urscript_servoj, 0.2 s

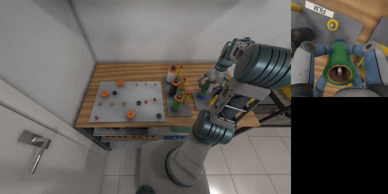R joints 38 -18 5 115 0 60 -88, 496 -213 118, 0 0 -100, 37 93 0, 51, tips 0 -35 157, 36 0 157, 0 35 157, -34 0 158. Torso joints 546. Base. Head 2 55. Camera 12 165 687, 57 2 -82, 3 -100 0
servoj([0.6586, -0.3071, 0.0954, 2.0096, -0.0002, 1.0415, -1.5441])
rq_move(173)
set_thumb([0.000, -0.035, 0.157])
set_index([0.036, 0.000, 0.157])
set_middle([0.000, 0.035, 0.157])
set_ring([-0.034, 0.000, 0.158])
set_torso([0.546])
set_base([0.000, 0.000, 0.0000])
set_head([0.0334, 0.9603])

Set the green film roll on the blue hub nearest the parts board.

servoj([0.6598, -0.3109, 0.1230, 2.0556, 0.0002, 0.9624, -1.5420])
rq_move(197)
set_thumb([0.000, -0.024, 0.154])
set_index([0.018, 0.000, 0.151])
set_middle([0.000, 0.017, 0.151])
set_ring([-0.014, 0.000, 0.150])
set_base([0.000, 0.000, -0.0001])
